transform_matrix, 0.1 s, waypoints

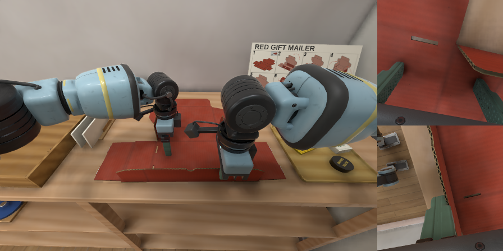R 413 -85 922, 0 0 -100, 100 -1 0, 0. L 578 74 865, 0 -1 -100, 100 2 0, 99. Base. Head 1 41. Camera 215 1 1257, 75 1 -66, 1 -100 0
right matrix: 0.005 1.000 0.001 0.413 1.000 -0.005 -0.002 -0.085 -0.002 0.001 -1.000 0.922; gripper: 0.000
left matrix: -0.017 1.000 0.002 0.578 1.000 0.017 -0.011 0.074 -0.011 0.001 -1.000 0.865; gripper: 0.099
base: 0.000 0.000 0.000
head: 0.013 0.722

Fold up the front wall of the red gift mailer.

right matrix: 0.010 1.000 0.007 0.446 1.000 -0.010 -0.004 -0.083 -0.004 0.007 -1.000 0.911
left matrix: -0.002 1.000 0.005 0.577 1.000 0.002 -0.011 0.074 -0.011 0.005 -1.000 0.851
head: 0.009 0.713
